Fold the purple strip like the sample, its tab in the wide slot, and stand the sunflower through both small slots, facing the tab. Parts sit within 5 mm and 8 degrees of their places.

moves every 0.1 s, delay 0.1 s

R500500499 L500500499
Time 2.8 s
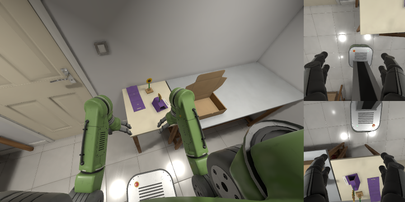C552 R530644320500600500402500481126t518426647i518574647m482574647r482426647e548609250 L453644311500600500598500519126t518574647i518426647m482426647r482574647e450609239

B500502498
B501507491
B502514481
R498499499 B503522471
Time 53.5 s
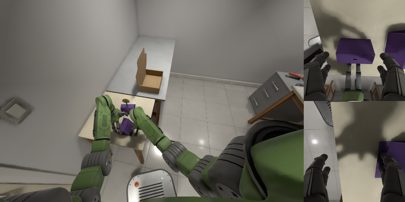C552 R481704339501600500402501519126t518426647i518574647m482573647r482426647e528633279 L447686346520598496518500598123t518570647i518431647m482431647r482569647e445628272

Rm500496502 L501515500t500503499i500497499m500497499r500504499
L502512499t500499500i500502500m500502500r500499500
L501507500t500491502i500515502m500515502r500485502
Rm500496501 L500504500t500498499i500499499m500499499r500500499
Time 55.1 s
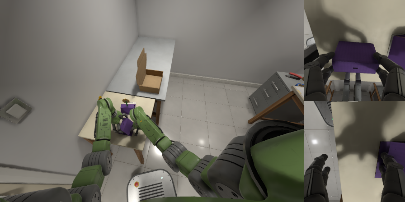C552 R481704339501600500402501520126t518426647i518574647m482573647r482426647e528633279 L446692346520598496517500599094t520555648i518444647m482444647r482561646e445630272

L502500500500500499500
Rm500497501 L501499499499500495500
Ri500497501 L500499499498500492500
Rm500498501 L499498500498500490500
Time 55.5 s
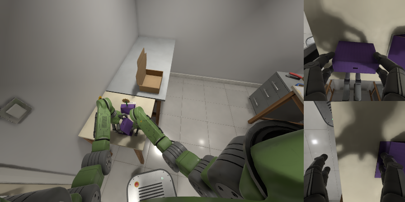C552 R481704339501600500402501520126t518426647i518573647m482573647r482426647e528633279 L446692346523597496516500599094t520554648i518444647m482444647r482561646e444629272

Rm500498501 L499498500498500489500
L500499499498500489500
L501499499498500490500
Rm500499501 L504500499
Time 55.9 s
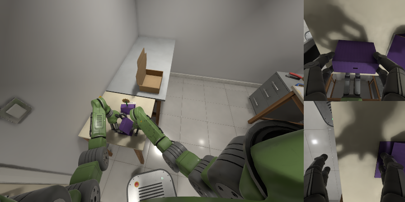C552 R481704339501600500402501520126t518426647i518573647m482573647r482426647e529633279 L445692346536593494516500599094t520554648i518445647m482445647r482561646e441628275

Ri500498500m500499500 L506500498499500496500
L508501498
Rm500500499 L509501498
Ri500499501 Lt497485501i501530499m501529500r501466500
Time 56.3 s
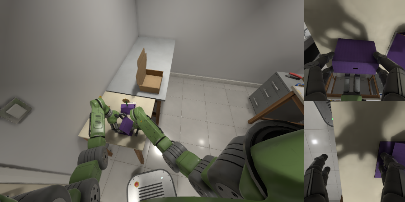C552 R481704339501600500402501520126t518426647i518573646m482573647r482426647e529633279 L446691346539592494516500599094t521554648i518445647m482445647r482561647e441628276

Rm500501500
hold
Li501527499m501526500r501466500
hold
Rm500501500 L504501498499502500500
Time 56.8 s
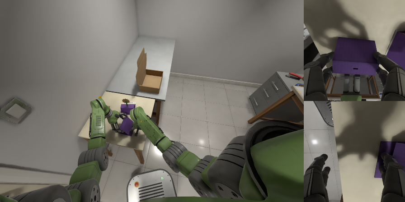C552 R481704338501600500402501520126t518426647i518574647m482573647r482426647e529633279 L447691346539592495515499599093t521555648i518446647m482447647r482561646e441628275

L506501498500502503500i501527499m501526500r501466500
L507502497500501505500i501527499m501526500r501466500
Rm500502500 L507503497500501507500i501527499m501525500r501466500
L506503497500502507500i502527499m502525500r502466500
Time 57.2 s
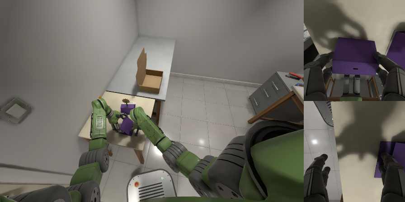C552 R481704338501600500402501520126t518426647i518574647m482573647r482426647e529633278 L447692346535594496515499599093t521555648i518446647m482447647r482561646e442629273

L506502498500502506500i502527499m502525500r502466500
L504502498500502504500i502527499m502525500r502466500
Li502527499m502525500r502466500
Rm500502499 Li502527499m502525500r502466500
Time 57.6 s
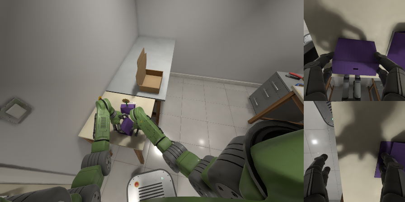C552 R481704339501600500402501520126t518426647i518574647m482573647r482426647e529633279 L448692346526597498516498599092t520555648i518446647m482448647r482561646e444630271

Lt497484500i502527499m502524500r502466500
Li502527499m502524500r502466500
R501506496502499495500 L503502498i502527499m502524500r502466500
R501505495507499494500i500497501 Li502527499m502524500r502466501
R501505496508497494500m500503499 L504503497499501500500i502527499m502524500r502466501
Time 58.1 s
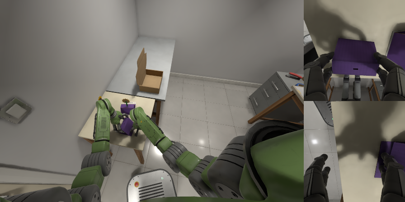C552 R481704338502600503402501520126t518426647i518575646m482573647r482426647e529634276 L448693346526597498516498599092t519555648i518446647m482448647r482560646e444630271

R501505498506494495500 L503503497499501501500i502527499m502524500r502466501
R500506501501492496500m500506497 Li502527499m502524500r502466500
R500506503496491496500i500495502m500507497 L503502498499501502500i502527499m502524500r502466500
R501507503493493497500m500508496 L503502498499501503500i502526499m502524500r502467501
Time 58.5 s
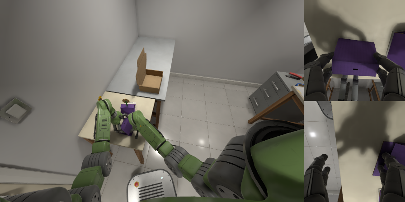C552 R481704339503599510401501513126t518426647i518576646m482570648r482426647e529634276 L448693346524597499516497599092t519555648i518447647m482448647r482560646e445630271

R501507501491496497500i500494502m500509496 L502502498499501503500i502527499m502525500r502467501
R501507499492498497500m500509496 L502501498i502527499m502524500r502467501
Ri500494503m500509497 Li502527499m502524500r502466501
Rm500509497 Li502527499m502524500r502466501
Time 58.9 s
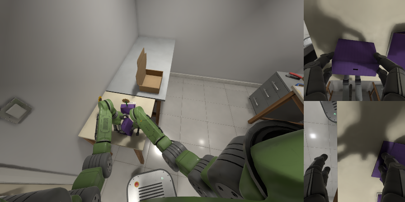C552 R481704341501600501400501508126t518426647i518574646m482572647r482426647e528632280 L448693346521598500516497599092t519555648i518447647m482448647r482560646e445631270

Ri500495502 Li502527499m502524500r502466501
Rm500509496 Li502527499m502524500r502466501
L501501498i502527499m502524500r502466501
L500501498i502527499m502524500r502466501
L500501499i502527499m502524500r502466501
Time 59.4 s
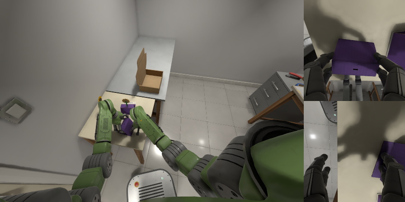C552 R481704340501600501400501509126t518426647i518574647m482573647r482426647e528632280 L448693346521598500516497599092t519555648i518447647m482448647r482560646e445631270

Rm500509496 L500501499498501501500i502526499m502524500r502466501
L500502498499501502500i502527499m502524500r502466501
L501504498499500503500i502527499m502524500r502466501
R501506498i500494503m500507497 Li502527499m502524500r502466501
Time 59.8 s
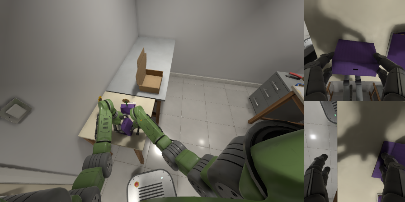C552 R481704340501600500400501509126t518426647i518575646m482575646r482426647e527632280 L447693346519598500517497598092t518555648i518447647m482448647r482560647e445631270

Ri500493503m500506498e495495504 Li502527499m502524500r502467500
Li501527499m501524500r501467500
Ri500492503m500505498 Li501527499m501524500r501467500
Ri500491503 Li501527499m501524500r501467500
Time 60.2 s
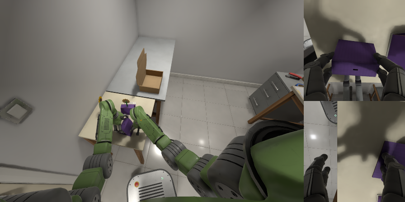C552 R481705341501600500400501508126t518426647i518576646m482576646r482426647e527632281 L447694346518598500517497599092t518555648i518447647m482448647r482559647e446631270

R501505497503500496500m500504498 Li501527499m501524500r501467500
R501504495508500495500 L501503498t500484501i501527499m501524500r501467500
R502504495509500495500i500491504 L500503498
R502505496505499496500i500490504m500504499 L500502498
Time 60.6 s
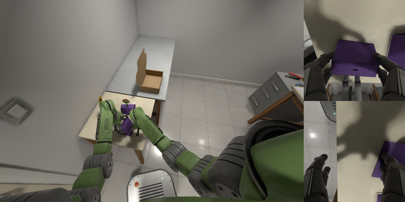C552 R481705340502600507400502509126t518426647i518576646m482576646r482426647e529634277 L447695346518598500517497599092t518555648i518447647m482448647r482559647e446631270

R502506499498499496500 L500502499
R502507501491499496500m500503499
R502507501491499497500i500488505
R502507499495499497500i500487505m500502498
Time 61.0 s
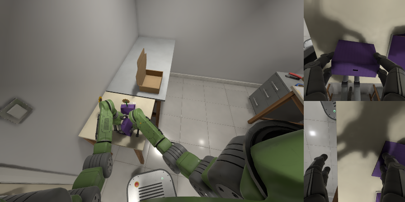C552 R481705341502600502400502508126t518426647i518576646m482576647r482426647e527632280 L447695346518598500517497599092t519555648i518447647m482448647r482559647e446631270

R502506498498500496500
hold
Ri500487504m500502499
R503506497503500496500
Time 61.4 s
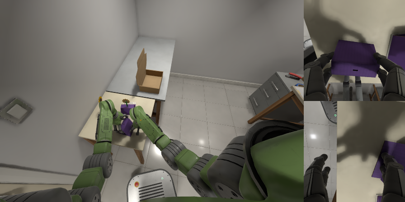C552 R481705341502600500400502507126t518426647i518575646m482575646r482426647e527632281 L447695346518598500517497599092t519555648i518447647m482448647r482559647e446631270

R503505496508500496500
R503504494510502495500m500502500
R503505492507505495500m500502500
R503506493502507496500i500486505
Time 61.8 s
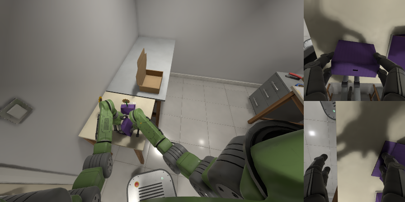C552 R481705340502600508400502509126t518426647i518576646m482573647r482426647e529634277 L447695346518598500517497599091t519555648i518447647m482448647r482559647e446631270

R503507494497506496500
R503507497493504497500i500485505
R503508499491502497500 L501502499499501501500
R503507500492501497500 L501503499499501502500
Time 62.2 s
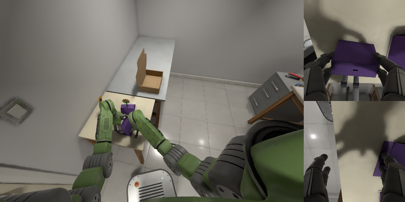C552 R481705339502600504401501517126t518426647i518575646m482574647r482426647e529633278 L447695346518598500516497599091t519555648i518447647m482448647r482559647e446631270

Rm500503498 L501504499500500503500
L501504499500500503500
Rm500502499 L500505499500501504500
L500505499
